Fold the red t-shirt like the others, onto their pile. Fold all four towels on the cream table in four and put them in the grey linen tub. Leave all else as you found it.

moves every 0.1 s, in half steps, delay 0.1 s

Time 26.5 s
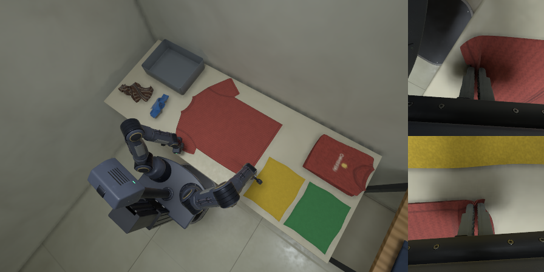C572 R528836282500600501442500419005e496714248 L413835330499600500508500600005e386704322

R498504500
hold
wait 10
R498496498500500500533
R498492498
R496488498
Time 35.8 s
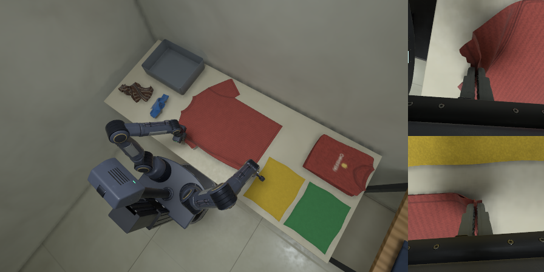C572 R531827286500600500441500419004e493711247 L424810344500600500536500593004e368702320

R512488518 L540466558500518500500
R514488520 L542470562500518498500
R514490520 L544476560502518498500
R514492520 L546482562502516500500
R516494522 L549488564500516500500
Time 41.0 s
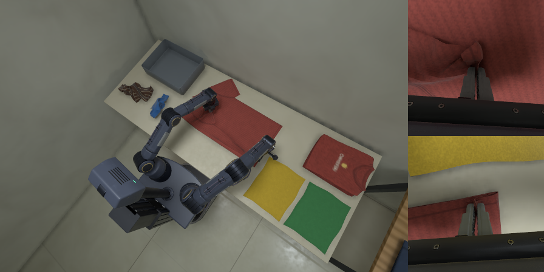C572 R546834306481594472445466424012e509737276 L469833403492600496590509542005e418749356

hold
hold
hold
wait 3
R500494502504500498500 L500490500
R502480506510500494500 L500474500
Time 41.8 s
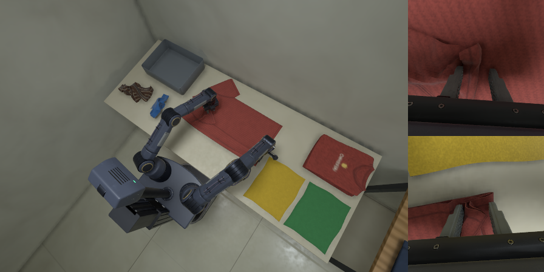C572 R546833306481594472445466424040e509736276 L469833403492600496590509542040e418749356

R504462510516500490500 L500458500
R506450512520500486500 L498448500
R508444512522500484500 L498444502
R508444514522500484500 L498444502
R508446512520500486500 L498448502
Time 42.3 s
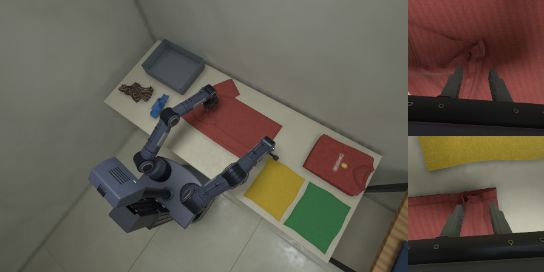C572 R548824309490599486443483420040e504727269 L469823404492600496590509542040e417745355

R506454510518500488500 L498454500
R504468508514500492500 L500468500
R500484504 L500484500
L498496500
hold
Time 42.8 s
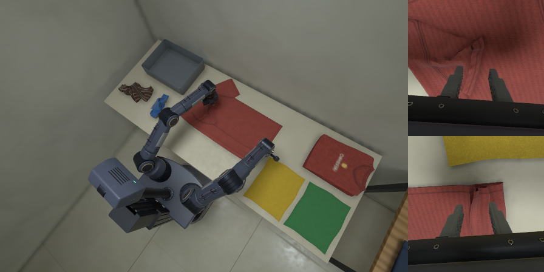C572 R550814311499600500442500419040e500720262 L470813404492600496590509542040e417743354

hold
R498496498 L498496498
R498484500e504490498 L498484498e498488504
R498468500e504472500 L498468498e498472504
R498454498e502458500 L498454500e500460502
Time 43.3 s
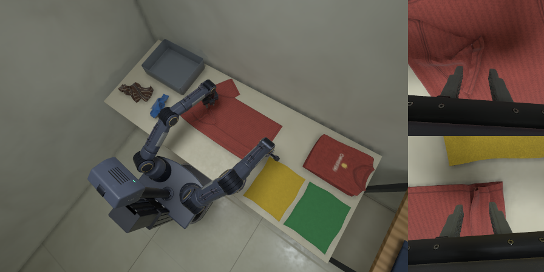C572 R550812311499600500442499419040e500719262 L470811404492600496590509542040e416742354

R498448498e500456500 L496448500e502458500
R498444498e500456500 L498446498e502458500
R498448500e500458502 L498450498e502460500
R498452500e500458502 L498452498e502460502
R498456500e502460504 L498456500e502462502
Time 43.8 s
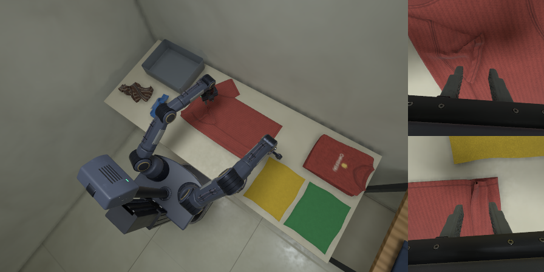C572 R550798311499600500442499419040e500707261 L470798404492600496590509542040e416730354

R498454498e500458502 L498454500e502460502
R498456498e500458502 L496456498e502460502
R498460498e502460504 L496460498e502460502
R498470500e504464506 L498470498e502464502
R498484500 L498486498
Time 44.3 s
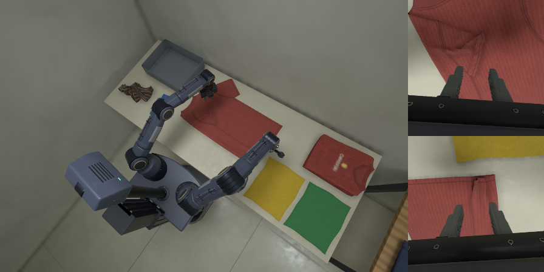C572 R550787311499600500442499419040e500695261 L470786404492600496590509542040e416718354

hold
hold
hold
hold
hold
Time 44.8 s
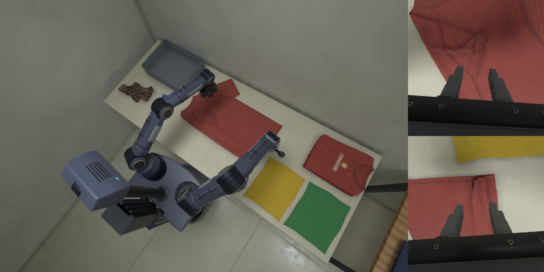C572 R550787311499600500442499419040e500693262 L470786404492600496590509542040e416716354

B505500500
B516500500
B528500500
B539500499
B548500499
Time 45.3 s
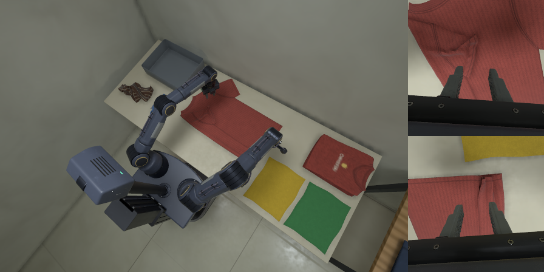C572 R555787318499600500442499419040e504693267 L474786410492600496590509542040e420716359

B554500499
B559500500
B562500499
L498498500 B561500499
B556500499
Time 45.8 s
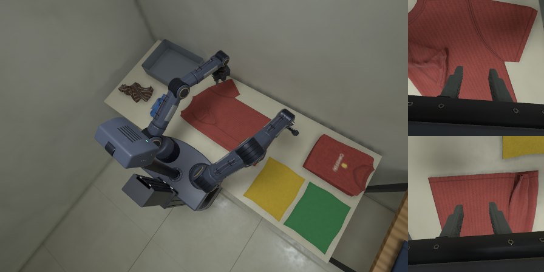C572 R573787342499600500441499419040e521693290 L493786435492600496590509542040e437716383

B550500500
B541500500
B531500500
B520500500
hold
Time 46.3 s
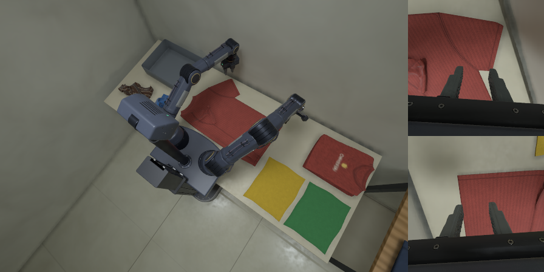C572 R586787360499600500441499419040e535692309 L506786453492600496590509542040e452716402

hold
hold
hold
R500502502
hold
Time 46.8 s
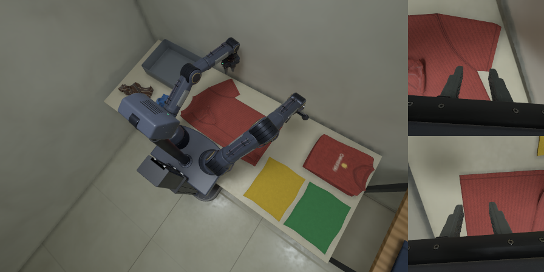C572 R586787360499600500441499419040e536693311 L506786454492600496590509542040e453716404

hold
R498500500500500500497 L498500498500500500497
R500514502 L500514500
R504532506 L504534502502502498500
R510552508 L510554504502502496500
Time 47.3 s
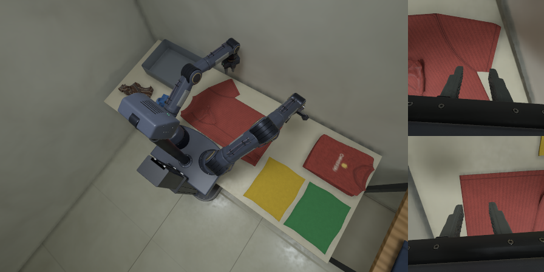C572 R587789361499600500441499419037e537693312 L507788454492600496590509542039e453717404

R512564510 L512566506502502494500
R512572512 L512574506502502494500
R510572510502502498500 L510574506502502494500
R508572508 L510576504502502496500
R506570508 L508574504504502496500
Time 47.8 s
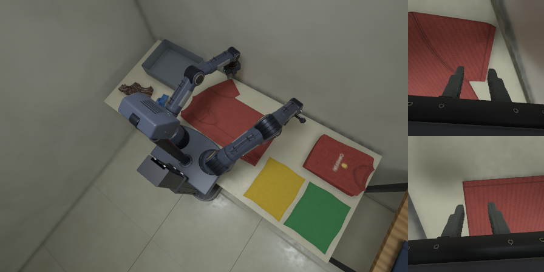C572 R590807364499600500441499420037e543702318 L511807455497600498592504540037e456724407

R506572508500500498500 L506574504504502494500
R504572506 L504574506502502494500
R502572506 L502576504502502496500
R502570504 L502572504
R500560502 L500560502
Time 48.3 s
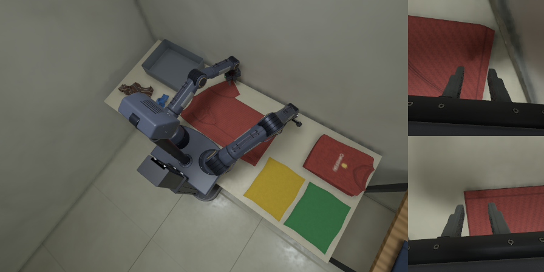C572 R592827366500600500441500420037e549714325 L512827457500600500592500538037e458735409

R498542502 L500542502
R498518500 L498520500
R498504500
L496500498
hold
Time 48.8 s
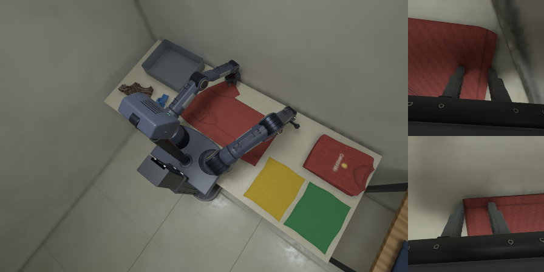C572 R592835366500600500441500420037e551721328 L513835457500600500592500538037e460743410

hold
hold
hold
R498496498
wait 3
R494500496 L496500498
R492502492500502500500 L494502496
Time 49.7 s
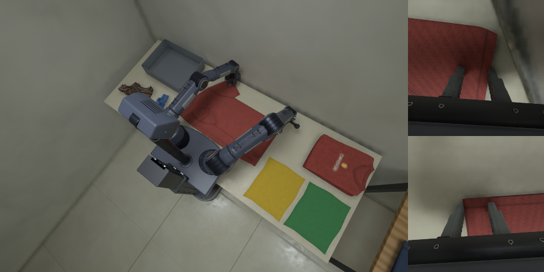C572 R592835366500600500441500420037e551721328 L513835457500600500592500538037e460743410

hold
L496500498
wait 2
R498500498 L496502500
R498502498 L496506500
L496508498
R498502500
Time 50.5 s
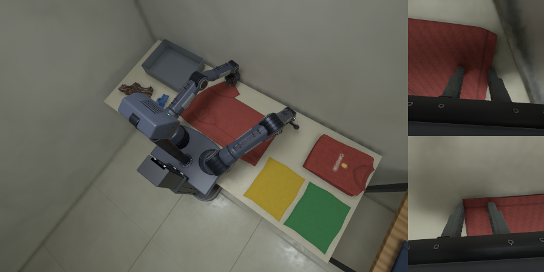C572 R591836365500600500440500420037e551720327 L512835457500600500592500538037e459742410

R498504500 L496510498
hold
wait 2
R498504498500500500495 L496510498498502502495
hold
R498504500502500500495 L496510498500500500495
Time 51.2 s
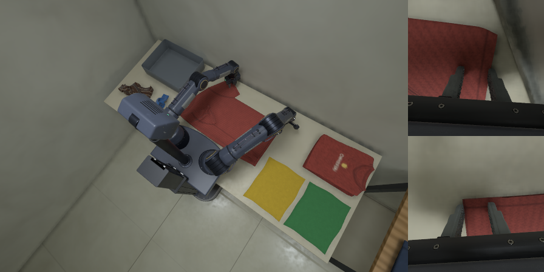C572 R591836365500600500440500420037e551721328 L512835457500600500593500538037e460743410

R498504500502500498495
hold
R498504500500500500495 L496512498500500502495
hold
R498504500500500500495 L496510498498500500495
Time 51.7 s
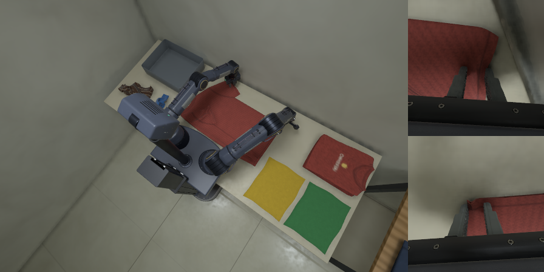C572 R591836365500600500440500420024e551721328 L513835457500600500593500538028e460743410

L496510498498500500500
R498502500502500500495 L496510496500500500495
L496512496500500502500
R498504500500500500495 L496512496498500502495
hold
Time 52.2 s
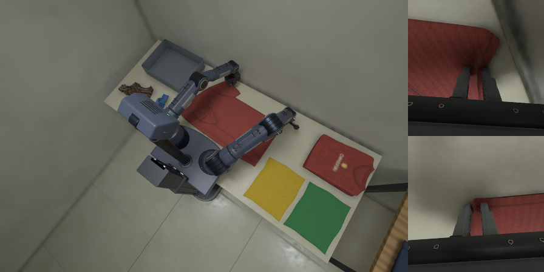C572 R591836365500600500440500420014e551721327 L513835457500600500593499538019e460743410

R498504500500500498497 L494510496500500500495
hold
R498504498502500500497 L494512496500500502497
L494512496498500502500
L496512496498500500497
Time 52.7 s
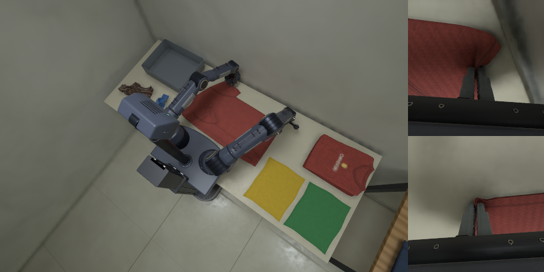C572 R591836365500600500440500420003e551720328 L513835457500600501593499538005e460743410

hold
hold
R498504500500500500504 L496510496
hold
L496512498500500502504
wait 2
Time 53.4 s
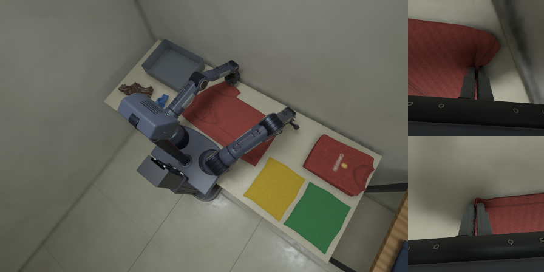C572 R591836365500600500440500420003e551721327 L513835457500600500593500538003e460743410

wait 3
R498500498500498500500 L496506496498496500500
R498498498498498500500 L494498496498494500500
R496494498 L494488494498492500500
R496488498 L494478494500490500500
R496484496 L492466492500488500500
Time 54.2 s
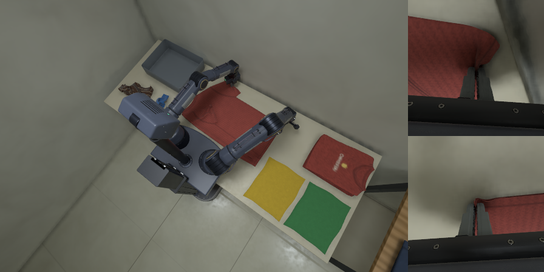C572 R591835365500600499440499420003e551720328 L512835457500600499591500541004e459742410

R494482494 L490458488500486500500
R492480492 L486452482500486500500
R492478490 L482448474500484500500
R490480488 L476446468500482500500
R488480486 L474444464500482500500
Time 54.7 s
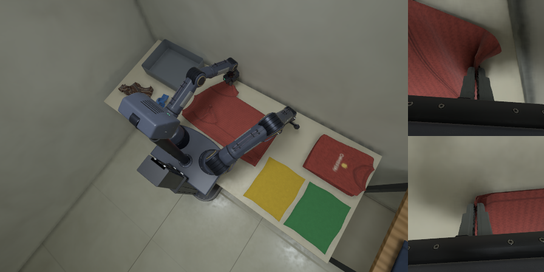C572 R590831363500600500440500420003e549716326 L509824453500600500585500552004e457728408

R486480484 L468448460500482500500
R486480482 L466450454500482500500
R486484480 L462454450498482502500
R484486478 L458458444498482502500
R482488478 L458464442500482500500
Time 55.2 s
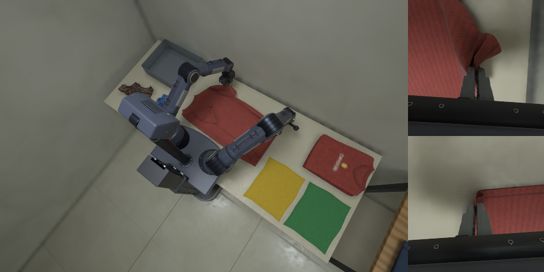C572 R587826359500600500440500420003e547710323 L501811442500600500575500566004e450709400

R482488478 L456470440500482500500
R482490476 L454476438498482500500
R482492476 L451482436500482502500
R480494476502500498500 L451488434500482502500
R480496476 L451494434500482500500
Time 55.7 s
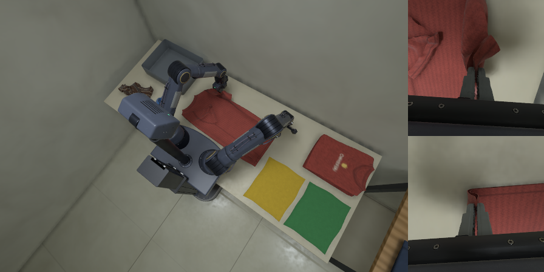C572 R582824353500600500440500420003e545705319 L490803426500600500564500577004e442694390

R480498474502500498500 L451500436500482500500
R482500476504498498500 L451506434500480500500
R484504476506500496500 L453514436498480500500
R484506478506500496500 L454520438498482500500
R482508478504500496500 L456526440500482500500
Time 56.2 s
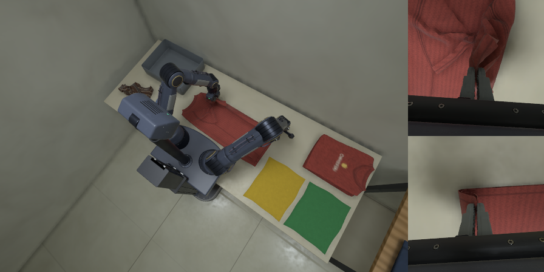C572 R578824347502600503441504420003e543701315 L477804409500600500549500587004e436685381

R484506480504500496500 L460530444500482500500
R484508482506500496500 L462536448500482502500
R486512484506500496500 L464540454500482502500
R488514486 L466544456500482500500
R490514486504500498500 L470546460500482498500
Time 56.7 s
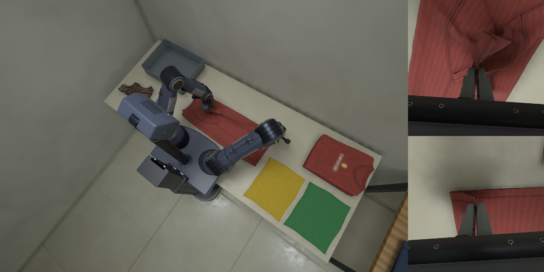C572 R574827342506600508441510420003e543699312 L467813395499600500534501594004e439684376

R490516488506500496500 L474548466500484500500
R490516490506500496500 L480548474500484500500
R494516494504500496500 L484544480500484500500
R496514496 L488538486500486500500
R496512496504500498500 L492532490500488500500
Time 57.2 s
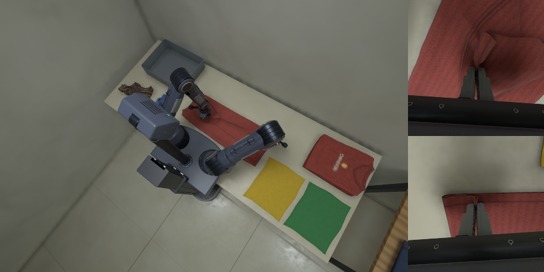C572 R572831339508599512441514420003e545701311 L461826387500600500519500598004e449691377

R496510498504500498500 L494526494500490500500
R498508498 L496520496500492498500
R498506500502500498500 L498514498500492498500
R498504500 L498508498
hold
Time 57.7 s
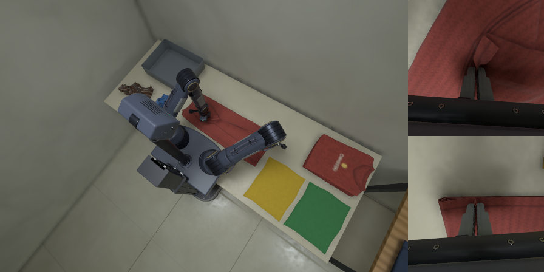C572 R572834339510599514441517421003e547703311 L460833385500600500510500599004e454696380

L498500500
hold
hold
R496498498494500504540 L498498500500500500540
R496496496488500508500 L498496500
R496496496486500510500 L498496500
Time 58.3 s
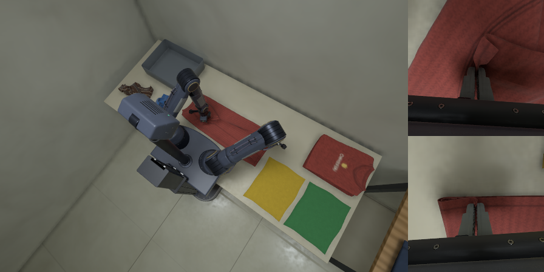C572 R572834339508599512441514420003e547703311 L460833385500600500510500600006e454697381

R494496496486500510500 L498496498
R492496490486500508500 L498494492
R486496482488500508500 L496496484
R482498478 L496498474
R480498474 L496498468
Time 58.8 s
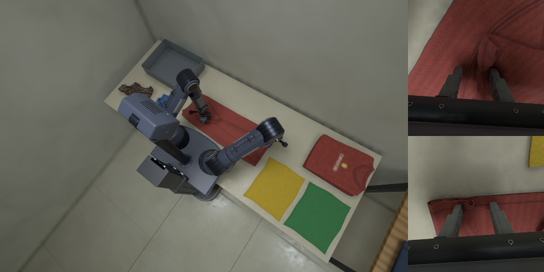C572 R570834336500600500441500420043e545703315 L460832383500600500510500600044e454696379

R480498472 L496498468
R480498472 L496498468
R480496472 L496496468
R480492474 L498490470
R482476478 L498478478
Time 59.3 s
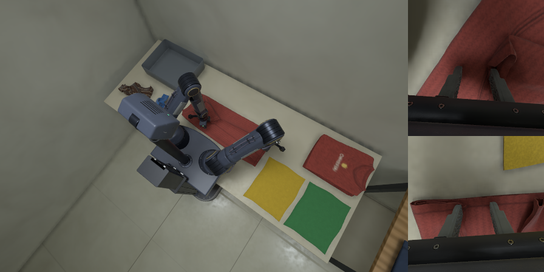C572 R565833329500600500441500420043e545701312 L459831375500600500510500600044e456695373

R484460482498500500500e480470472 L498466488
R488444488e470460466 L500450500
R492436492 L504438510e438450473
R494436494 L506436512
R496442496 L506444512
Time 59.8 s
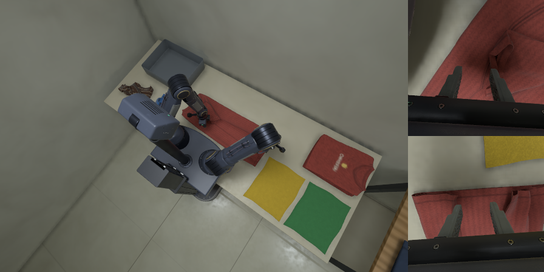C572 R562821325500600499441500420043e538692305 L460819374500600500510500600044e447685365

R496464496 L504466508
hold
hold
L498500500
R498498500
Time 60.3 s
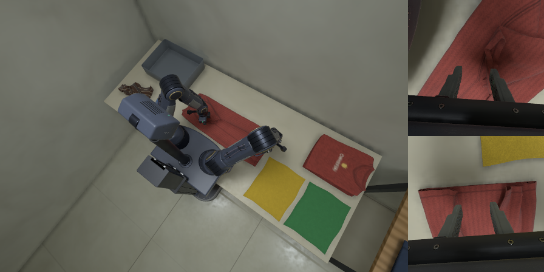C572 R562815325500600499441499420043e533687300 L461813375500600499510501600044e439681362

hold
B499499497
B495497487
B488493472
B482490458
B477488447
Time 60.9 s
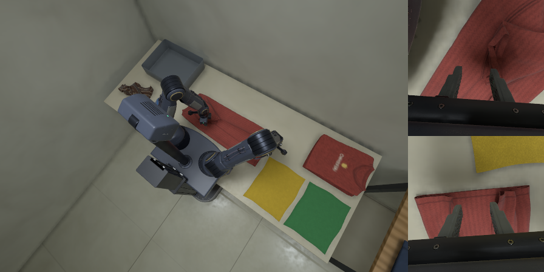C572 R562815317500600499437499422043e532687293 L464813372500600499514501599044e441681359

B473486437
B469484429
B469484428
B468484427
B469484428
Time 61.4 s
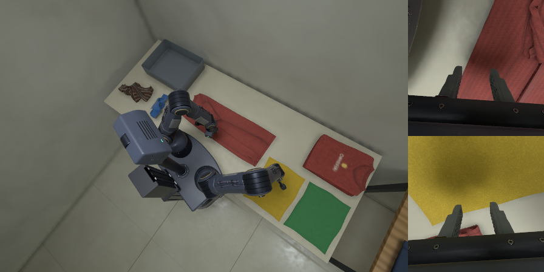C572 R558815271500600499421499439043e523687255 L475813347500600500536500593044e450681340

L496498500 B473486435
B476488444
B481490457
B488493470
B494496484
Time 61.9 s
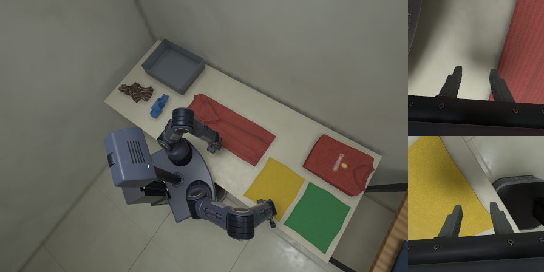C572 R544815230500600500409499458043e507687222 L479813322500600500556500583044e454681321

hold
hold
hold
hold
R496498506500494500494 L504500502502504500494
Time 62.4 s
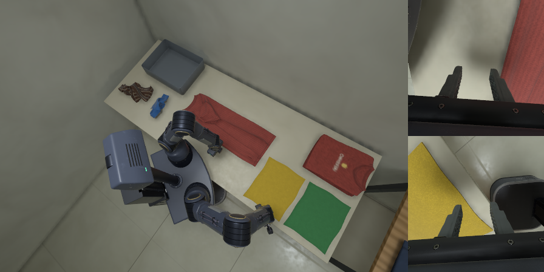C572 R542815225499600499408499460043e504687218 L480813319500600500558501581044e454681319

R498500514500490500500 L514500506502508500500
R498500522500484500500 L522502510502510500500
R498500524500482500500 L528502512504514500500
R498500528500478500500 L532502512506516500500
R498502534500474500500 L538502514506518500500
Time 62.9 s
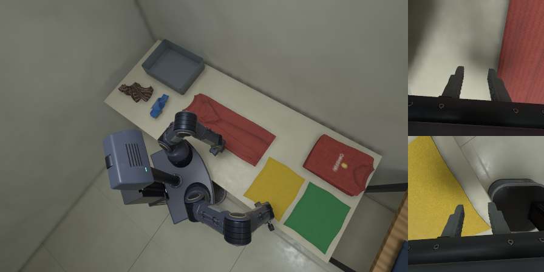C572 R542815229499600499413499451037e505688220 L484814321499600502564499577038e456682318

R498502538500472500500 L544504516506520502500
R498502540500470500500 L548506518506524502500
R498502542500466498500 L550504518508526500500
R496504544500464500500 L552504518508526500500
R496504546500466500500 L554504518508524500500
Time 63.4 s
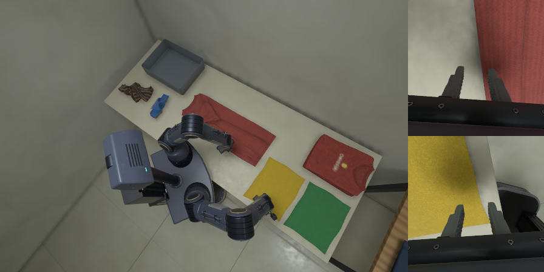C572 R542816239500600499429499429037e507689223 L497815325499600508578496562038e463686316

R498502546502466500500 L554504520508524500500
R498502544502466500500 L554504518508526500500
R498502544500464500500 L554504518508526500500
R498502546500464500500 L554504518508526500500
R498504546500466500500 L552504518508526502500
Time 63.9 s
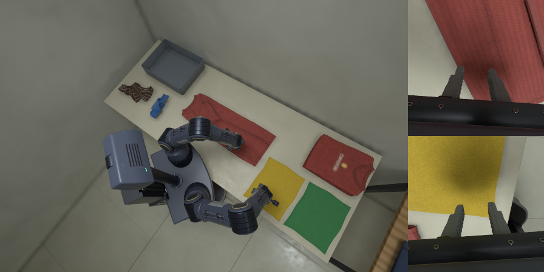C572 R542817251500600499456499410037e510690228 L512816330501599516591492541038e470692316

R498504546500466500500 L556504520508526502500e528526510
R498504544500466500500 L556504520508526500500e528526512
R498502544500466498500 L554504518508524500500
R496502546500464500500 L554504518508526500500
R498502546502464500500 L554504520508526500500
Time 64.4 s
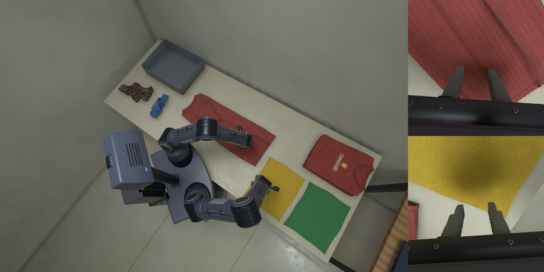C572 R542818263500600499487499401037e513693233 L527818334504597522598492518038e477698317

R498502546502464500500 L556504518508526500500
R496504546500466500500 L556504518508526500500
R498504544500466500500 L554504518508526500500
R498504544500464500500 L554504518508526500500
R498502544500464498500 L554504516508526500500
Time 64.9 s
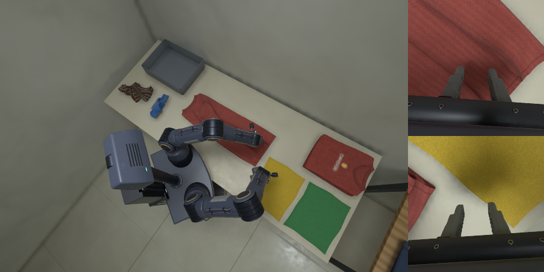C572 R542820275500600500519500402037e516696239 L543819339509596528599492494038e484706319

R496502546500466500500 L556504518508526500500
R498502546500466500500e518520514 L556504518508526500500
R498504544500466500500 L556504518508524500500
R498504542502466500500 L554502518508524500500
R498502546502466500500 L554502518508526500500
